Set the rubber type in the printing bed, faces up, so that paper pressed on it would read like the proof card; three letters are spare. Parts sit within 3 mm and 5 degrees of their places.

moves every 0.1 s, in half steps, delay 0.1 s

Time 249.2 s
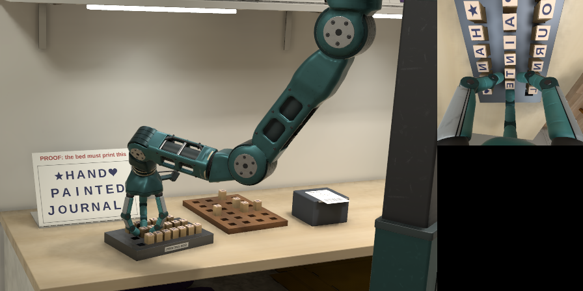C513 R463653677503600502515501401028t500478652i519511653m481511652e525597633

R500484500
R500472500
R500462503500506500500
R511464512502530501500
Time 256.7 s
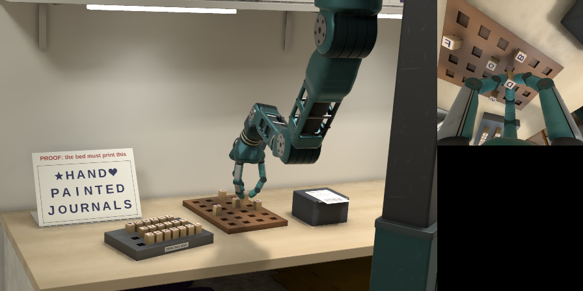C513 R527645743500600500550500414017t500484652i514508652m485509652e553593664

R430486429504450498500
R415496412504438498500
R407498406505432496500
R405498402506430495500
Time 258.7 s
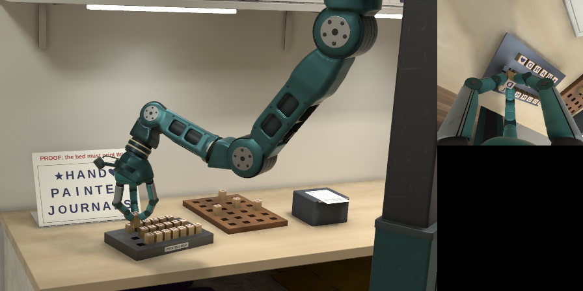C513 R458642673504598518575485565017t500484652i514508652m485509652e525595640

hold
hold
R500506500501498498500
R502514501
R500520500501500498500
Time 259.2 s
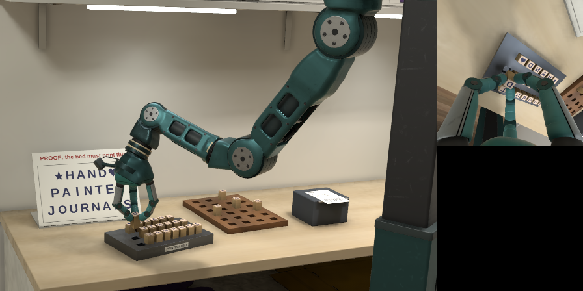C513 R458643673504598518575485565017t500484652i514508652m485509652e525595640

R500524500
R500522500
R500518500
R500512497
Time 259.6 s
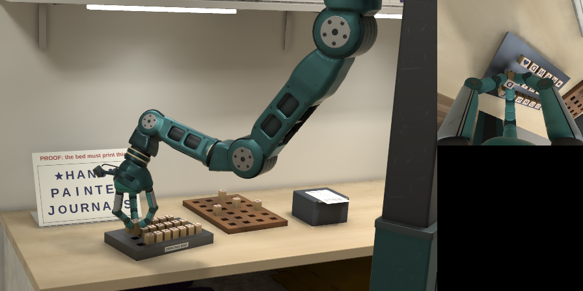C513 R458648673505598519574484565017t500484652i514508652m485509652e525595640

R501506496
R499504494
R499504494t500504498i492496496m509495495
R501506498496500499500
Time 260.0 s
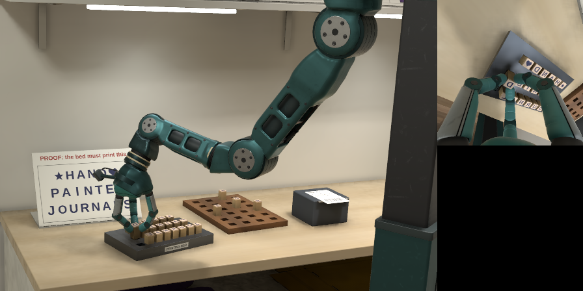C513 R458649672505598519575484565017t500484652i514508652m485509652e525595639

R500506503493500500500
hold
hold
R500500500
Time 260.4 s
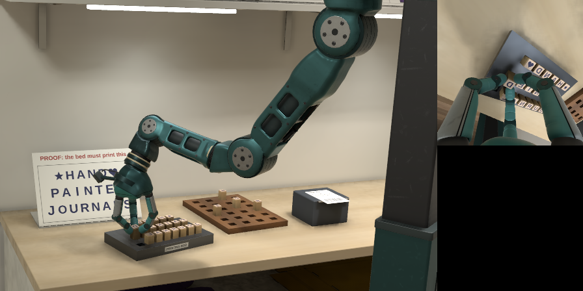C513 R458650672505599516575486565017t500484652i514508652m485509652e525595640

hold
R500500500497500500500
R499504504490500500500
R501508508484500501500
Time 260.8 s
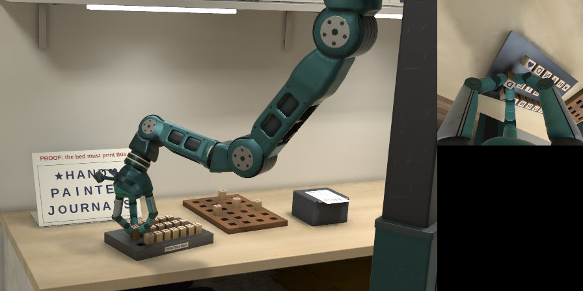C513 R458651672505599515575486565017t500484652i514508652m485509652e525595641

R501512508482500502500
R501512508483500503500t500503499i494497497m506496497
R499508504t500501500i498499499m502499499
R500504500497500500500t500499500i501500500m499500500
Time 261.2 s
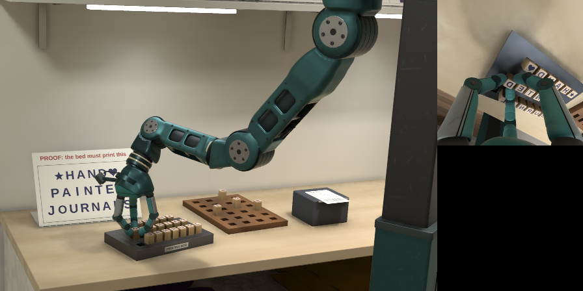C513 R458653674504600503575495566017t500484652i514508652m485509652e523592645

Rt500499500i501501500
Rt500498500i502501500m499501500
Rt500497500i502501500m498501500
Rt500497500i502501500m497501500
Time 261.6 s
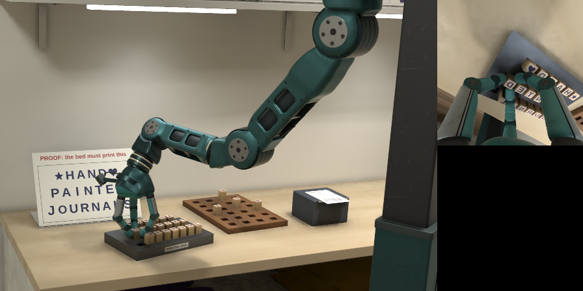C513 R458653673503600502575496566020t500482652i516509652m483510652e523592646

Ri502501500
Ri502501500m499500500
Ri502501500
Ri502501500
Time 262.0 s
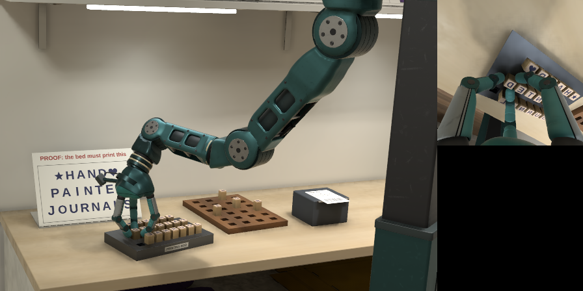C513 R458653673503600502575496566025t500479652i517510652m481511652e523592646

hold
hold
R502492501
R502484501
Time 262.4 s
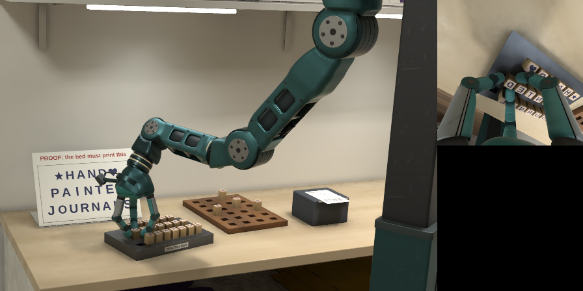C513 R458653673503600502575496566026t500479652i518511652m481511652e523592646

R500472500t500499500
R500462503500496500500
R509454516499474502500t500499500
R515452535500448503500t500499500m499500500
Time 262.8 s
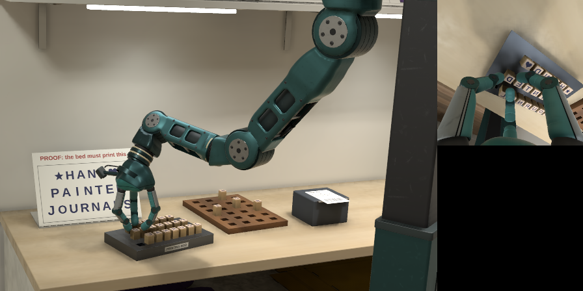C513 R458648674503600502574496567027t500479652i519511652m481511652e523592646

R512460560507426507500
R504474581515414510500t500501500i499499500m501499500
R497488595524410512500t500503499i498499499m503498499
R493494600529410511500t500501500i499500500m501499500
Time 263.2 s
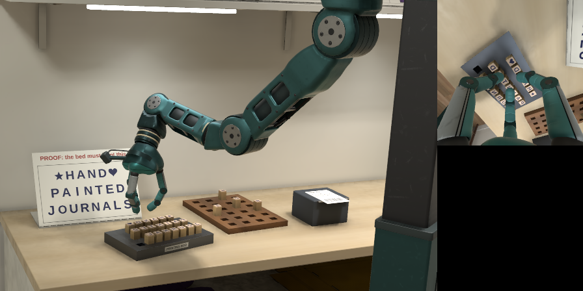C513 R460640683497600507541495591028t500478652i519511652m481511652e519584655

R500498590533408506500t500501499i498499499m502499499
R509498577533408498500t500504499i494497498m506497498
R520500565530408492500t500499500i500500501m501500500
R529498557526408487500t500502500i497499499m503498499
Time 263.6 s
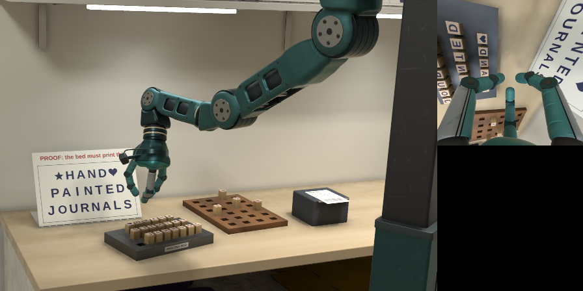C513 R460639705481596522469473591022t500480651i517510651m484509651e514572664

R536496547523406482500t500498502i503502502m496502502
R543494540519406477500t500499501
R553494532513408470500t500498501
R562494526508410467500
